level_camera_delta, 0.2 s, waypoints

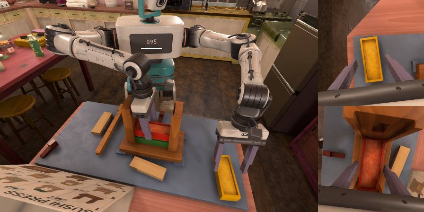R -23 466 395, 13 99 -3, -20 0 -98, 74. L 244 497 252, -2 96 -28, -100 0 9, 82. Base. Camera 582, 1 67 75, 100 -2 0

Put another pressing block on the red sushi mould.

R500493500500500500500 L500500500 B500500500
